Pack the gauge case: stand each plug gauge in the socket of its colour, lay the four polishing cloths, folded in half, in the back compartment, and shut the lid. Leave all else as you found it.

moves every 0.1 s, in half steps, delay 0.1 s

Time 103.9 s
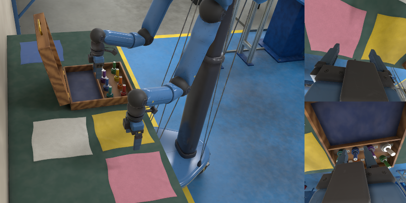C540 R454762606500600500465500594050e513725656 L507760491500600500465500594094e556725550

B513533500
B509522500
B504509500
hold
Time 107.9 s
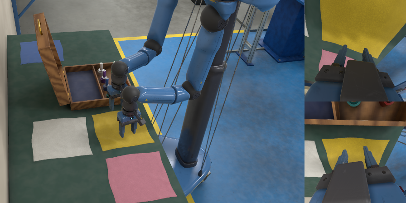C540 R485778564500600500587500549050e525727633 L501778520500600500587500549050e571732556

R500524500500518500500 L500522500500518500500
R502520501500516500500 L500518500500516500500
R502510501 L500510500
hold
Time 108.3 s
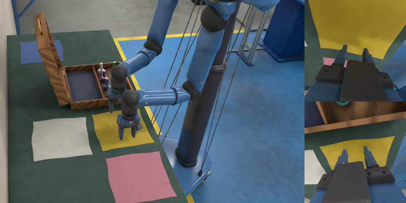C540 R485783564500600500593500536050e525727634 L501783520500600500593500536050e572732557

hold
hold
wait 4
R498512499 L501510498
R499522497 L501522496
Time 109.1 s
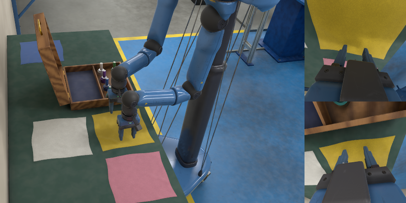C540 R485783564500600500594500535050e525727634 L501783520500600500594500535050e572732557

R499524497 L501524498
R500520500 L500520500
R500514500 L500516500
R500510500 L500510500
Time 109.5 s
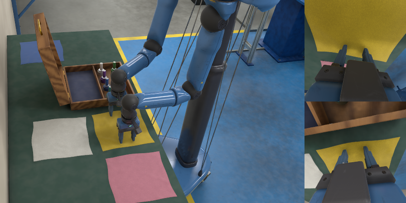C540 R485788564500600500594500535050e525727633 L501788519500600500594500535050e572732557

R500504500 L502504501
hold
L500500500
hold
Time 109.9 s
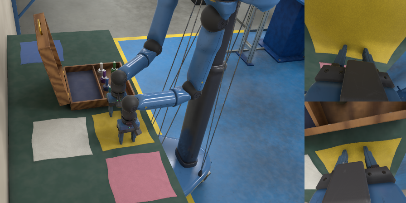C540 R485789564500600500594500535050e525727633 L501789519500600500594500535050e572732557

R500504500
L500502500
R500506500498500499490 L500504500500500500492
R500506500498500499490
R500506500500500500490
hold
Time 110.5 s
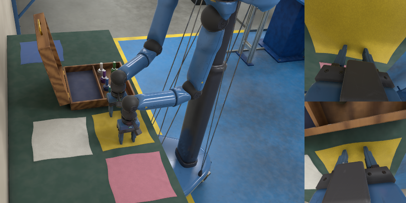C540 R485789564500600500594500535046e524727633 L501789519500600500594500535050e572732557

hold
hold
R500506500500500500494 L498502499502500501492
hold
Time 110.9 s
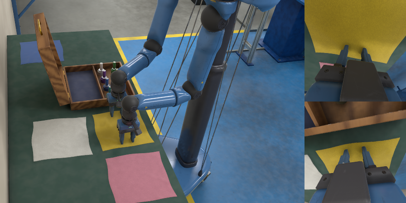C540 R485789564500600500594500535041e524727633 L502789519500600500594500535036e572732557

R500506500500500500494
hold
R500506500500500500490 L500502500500500500493
R500506500500500500490
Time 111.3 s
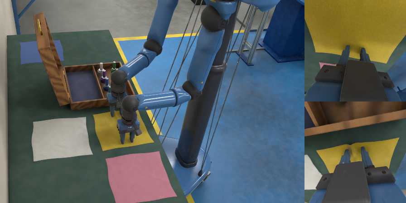C540 R485789564500600500594500535029e524727633 L501789519500600500594500535029e572732557

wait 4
R498500499 L498500499
hold
R500500500500500500503
R500500500 L500500500
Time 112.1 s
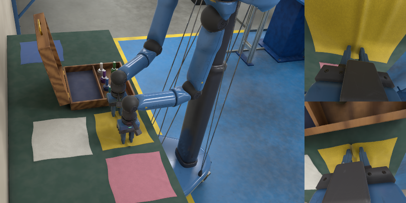C540 R485789564500600501594500535026e524727633 L501789519500600500594500535028e572732557

hold
R500502500 L500502500500500500497
R500504500 L500504500
R500506500498500499497 L500504500
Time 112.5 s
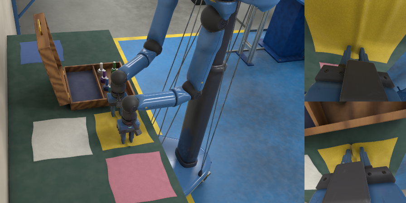C540 R485789564500600501594500535029e524727633 L501789519500600500594500535028e572732557

R500506500498500499490 L500504500500500500490
R500506500500500500490 L500504500500500500490
R500506500500500500490 L500504500500500500491
R498506499500500500490 L498504499500500500492
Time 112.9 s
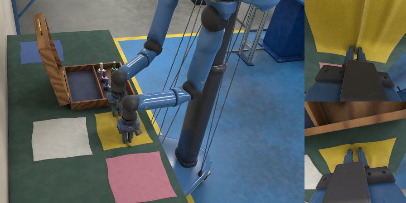C540 R485789564500600500594500535017e524727633 L502789519500600500594500535010e572732557

R498506499500500500492
R500506500500500500495 L498504499500500500495
hold
hold
